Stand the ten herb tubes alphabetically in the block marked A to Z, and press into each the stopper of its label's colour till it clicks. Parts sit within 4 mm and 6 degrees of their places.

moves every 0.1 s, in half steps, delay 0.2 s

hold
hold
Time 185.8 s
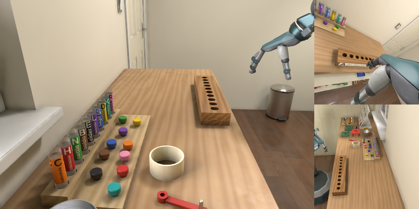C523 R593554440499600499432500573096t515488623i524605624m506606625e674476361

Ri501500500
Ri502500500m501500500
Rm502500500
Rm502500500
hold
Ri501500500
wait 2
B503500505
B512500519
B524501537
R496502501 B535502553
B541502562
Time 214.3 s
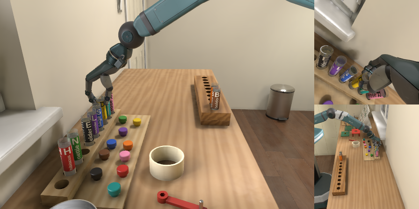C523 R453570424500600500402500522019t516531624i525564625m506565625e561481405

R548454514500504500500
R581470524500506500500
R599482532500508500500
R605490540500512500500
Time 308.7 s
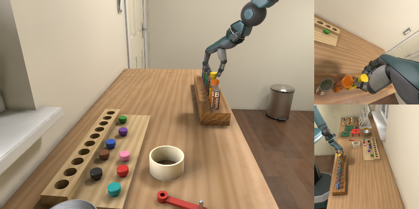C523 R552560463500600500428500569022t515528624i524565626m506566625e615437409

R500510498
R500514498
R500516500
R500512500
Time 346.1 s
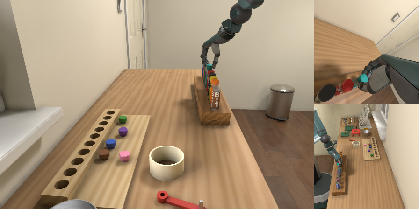C523 R555560496500600500442500582022t515527624i524564625m506563625e611444424

R499512504
R499516504
R500516502
hold
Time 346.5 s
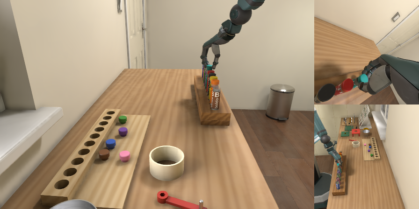C523 R555561497500600500442500582022t515527624i524564625m506563625e610445425

R500504498
hold
hold
R500506500t501514497i499495499m500492497
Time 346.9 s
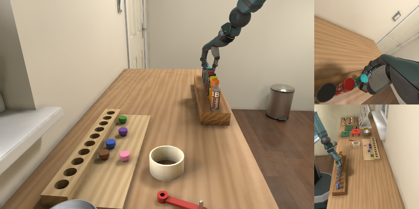C523 R555563497500600500442500582022t515527624i524564625m506563625e609446426

R500514500t502523493i498491497m500488495
R500518500t502528491i498488497m499486494
R502524500t503531489i498487496m499484493
R502528500t504534486i498485495m499483492
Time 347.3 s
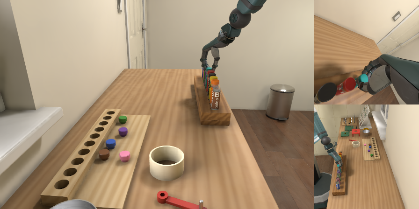C523 R555564497499600501442499582021t515527624i523564625m506563625e609446427

R500530498t505538483i498483494m500482492
hold
R500524498m499482492
R502506499
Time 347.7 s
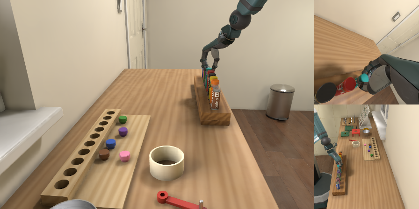C523 R555565497499600501443498582019t515528624i524563625m507563624e609447427

R502490499
R500488500
Rt504535485i497485494m498483492
Rt503528489i497488496m498486494
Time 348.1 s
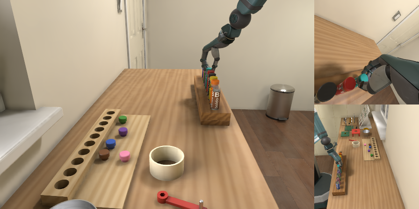C523 R555563497500600500443500582020t515528624i525563625m507563625e610446426

Rt503527490i497489496
hold
Ri498488496
hold
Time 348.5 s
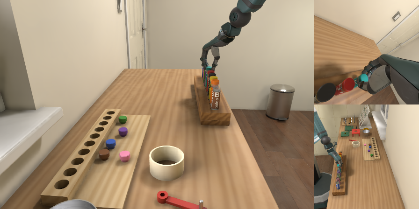C523 R555563497500600500442500582020t516528624i524564625m506563625e610446426

R500504500
R500510500t501522493i498490497m500489496
R500510500t500508498i499496499m500496499
R500506500t500499500i500501500m500501500
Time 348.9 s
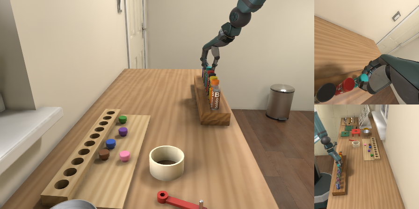C523 R555564497500600500442500582020t516528624i524564625m506563625e609446426

Rt500498500i500503500m500503500
R500500500t500496500i500505500m500505500
R500482500t500493500i500509500m500509500
R499460498t500494500i500506500m500507500
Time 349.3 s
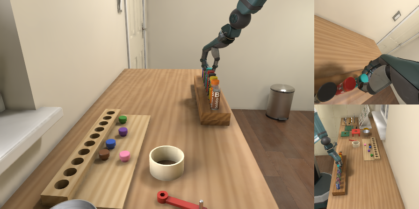C523 R555564497500600500442500582027t515525624i524567625m506566625e609446427

R489452487500496500500t500497500i500502500m500504500
R474458473500492500500
R450476453498486500500t500501500
R432494434498480500500
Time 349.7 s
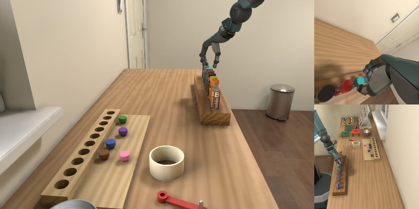C523 R553556494500600500440499580038t515520624i524573625m506573625e611443421

R421510425500476500500
R420520421500476500500
R420526421500478500500
R419528420500478502500
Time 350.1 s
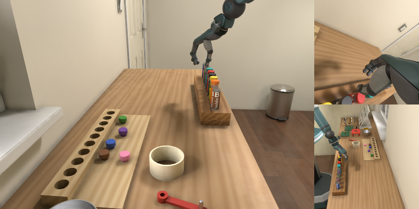C523 R538557479500600500428500570037t515521624i524572625m506573625e607443417

R419528420500478502500
R419530418500478500500
R421532419500478500500
R420532421500478500500
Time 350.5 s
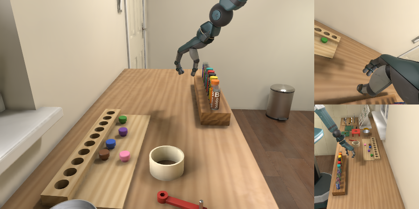C523 R523562465500600500419500558037t515521624i524572625m506573625e597446415

R420532421500480502500
R420532421500480502500
R421532419500480500500
R423532419500480500500
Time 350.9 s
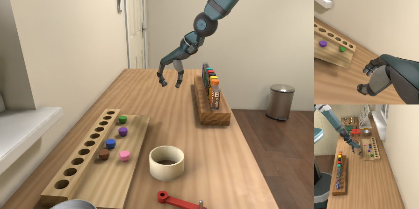C523 R507569449500600500411500545037t515521624i524572625m506573625e587452412

R422532421500482502500
R422534421500482502500
R422534421500484502500
R424532424500484502500
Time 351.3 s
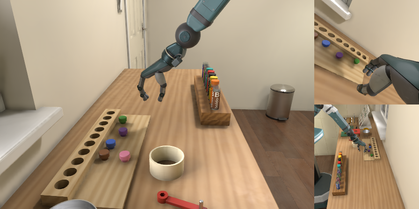C523 R491575433500600500405500531037t515521624i524572625m506573625e576460407

R433528430500486500500
R444524441500488500500
R461520458500492502500
R476516473500496502500
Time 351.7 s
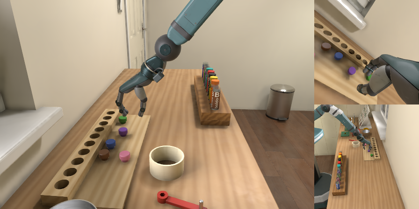C523 R476582418501600500402501520037t515521624i524572625m506573625e567470402

R489508487
R495504495
hold
hold
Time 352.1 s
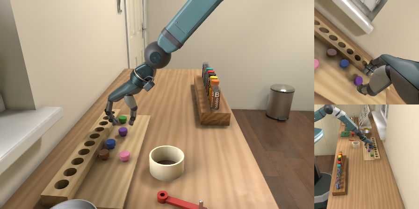C523 R472585413500600500402500518037t515521624i524572625m506573625e565473401

R500510500
R500524502
R500530502
R502528500t500505500i500496500m500495500
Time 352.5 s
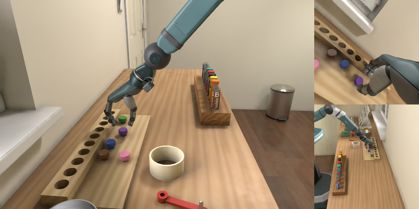C523 R471587413500600500402500518037t515521624i524572625m506573625e564474401

R502518500
R500510500i500496500m500495500
Rt500504500i500496500m500495500
Ri500496500m500495500
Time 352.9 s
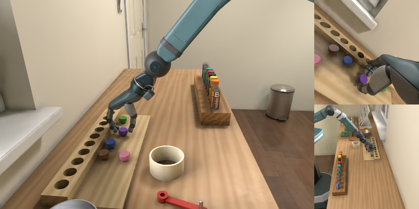C523 R472591413500600500402500518029t515525624i524569625m506569625e562477401

Rt500504500i500496500m500495500
Rt500501500i500501500m501500500
Rt500507498i500498499m500498498
R500496500t501513496i499495498m500495497
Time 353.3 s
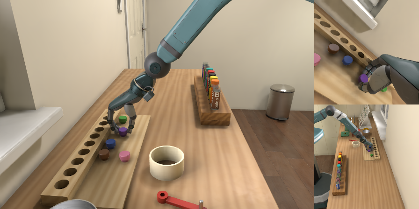C523 R471592413500600500402500518024t515526625i524566625m506565626e562477401

R500486500t501515495i499493498m500492497
R502468500t501514496
R503452503
R515444516500502500500
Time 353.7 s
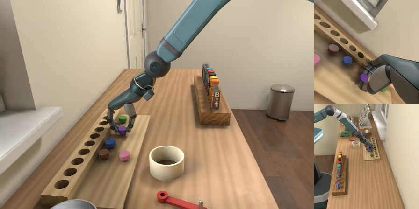C523 R471588413500600500402500518021t516529624i524566625m507565625e563475401

R531444532500506500500
R549450553500512500500
R562458569500514500500
R568466576500516498500
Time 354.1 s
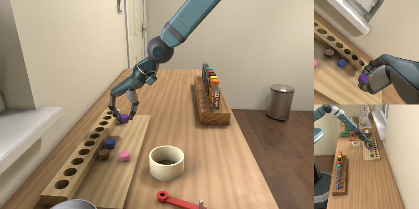C523 R476578418500600500402500521021t516529624i524566625m507565625e571465403

R569470579500518498500
R571472581500518498500
R573474582500518498500
R573476582500520500500
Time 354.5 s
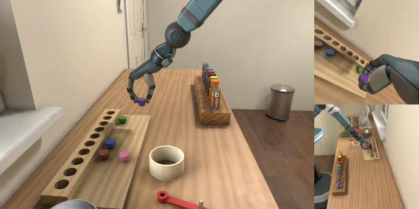C523 R492570436500600500406500534021t516529624i524566625m507565625e580456408

R573476582500520500500
R574476584500520498500
R574476584500520498500
R573476582500520498500
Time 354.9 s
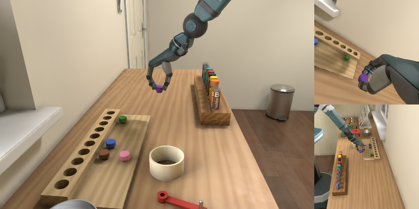C523 R505565450499600500411499546021t516529624i524566625m507565625e590450413

R575478582500520498500
R574478584500522500500
R574478584500522500500
R575480582500522498500
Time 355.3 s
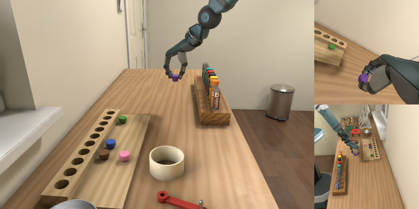C523 R522560469500600500420500561021t516529624i524566625m507565625e598447417

R574482584500522498500
R576484584500522500500
R576486584500522500500
R577490583500522498500
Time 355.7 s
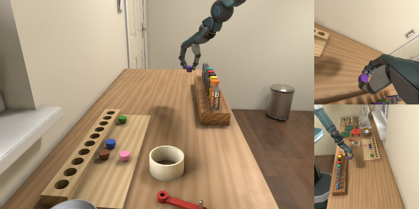C523 R535556484500600500430500571021t516529624i524566625m507565625e605445420

R575496580500520498500
R565506571502518500500
R554516556502514500500
R535522535500508498500
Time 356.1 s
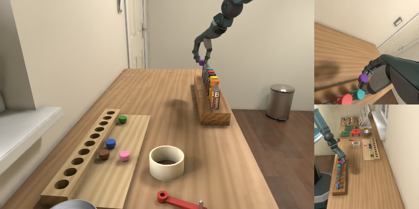C523 R551555502500600500443500582021t516529624i524566625m507565625e610446426

R518522519
R508516508
R503506503
hold
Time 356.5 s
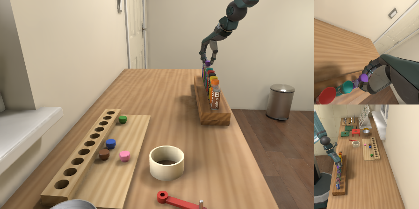C523 R556559507500600500446501584021t516529624i524566625m507565625e610448430

hold
R502504499
R502510499
R502516499
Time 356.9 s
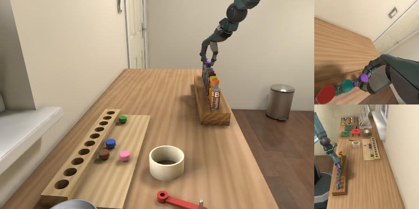C523 R556560507501600500446500584021t516529624i524566625m507565625e610448430

R500518500
hold
hold
hold
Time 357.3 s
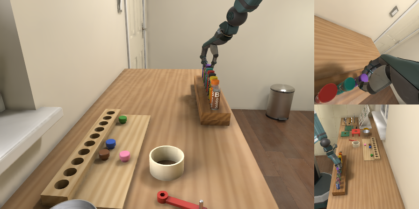C523 R556563507501600500446501584021t516529624i524566625m507565625e609449431

R500500500t502513496m499492497
R500502500t503517495i499491498m499490496
R500508500t504529489i498485495m499485493
R500514500t504535485i497482494m499482492
R500518500t504536484i497482494m499482492
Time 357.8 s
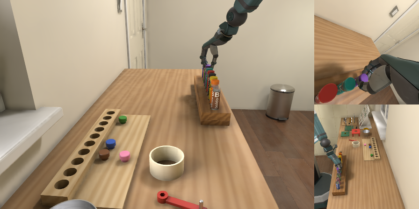C523 R556563507501600500446500584021t517529624i524565625m506564625e609449432

R500524498
R500528498
R502530499498502500500t503536484
hold
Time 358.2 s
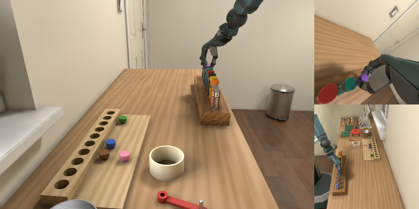C523 R556564507500600501446499584019t517530623i524565625m505564624e608450432

R502524499
R502506499
R502490499
R502488500
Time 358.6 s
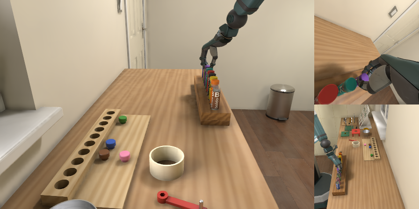C523 R556564507499600500447499585019t517530624i524565625m505564624e608450432

hold
hold
hold
R500506500
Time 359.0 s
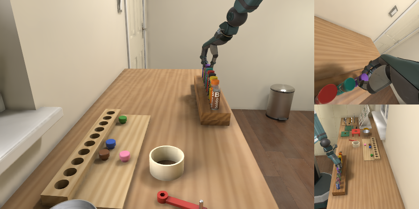C523 R556563507500600500447500585019t517530624i524565625m505564625e609449431

R500510498t502527489i498486495m500486494
R500510500t500510498i499495499m500495499
R500506500t500499500i500501500m500501500
Rt500497500i500503500m500503500
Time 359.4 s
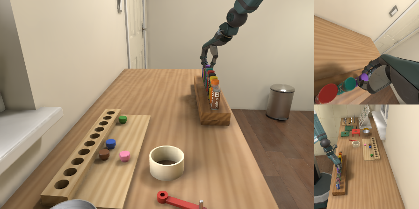C523 R556564507500600500447500585020t517529624i524565625m505564625e609450432

R500500500t500496500i500505500m500505500
R500480500t499492500i500508500m500509500
R499458498500498500500i499505500m501506500
R484452488500496500500t499496500m501503500
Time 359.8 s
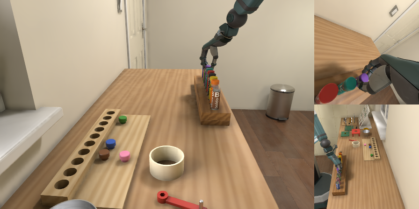C523 R556564507500600500447500585028t517526624i524570625m505569625e609449431

R465458475500492500500t499499500i500499500m501500500
R440478459500486500500
R421496446500480500500
R410510437500478500500
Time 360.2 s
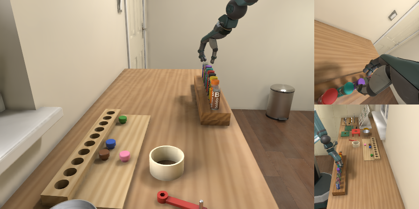C523 R551555504500600500443500582038t516520624i524573625m506573625e609446426

R409518435500478500500
R407524434500480500500
R407526434500480500500
R407528432500480500500
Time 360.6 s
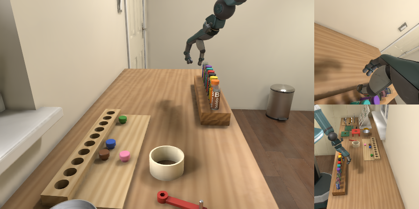C523 R534557491500600500431500572037t515520624i524572625m506573625e601448423

R407528432500480502500
R409528433500480502500
R409530435500482502500
R411530435501482502500
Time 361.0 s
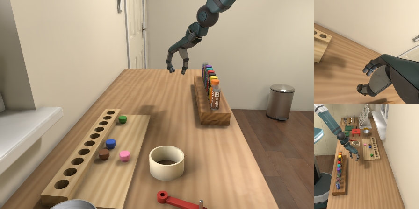C523 R514563477500600500421500561037t515520624i524572625m506573625e591453422

R411530435501482504500
R411530433503482505500
R411532433503482505500
R411532435502484507500
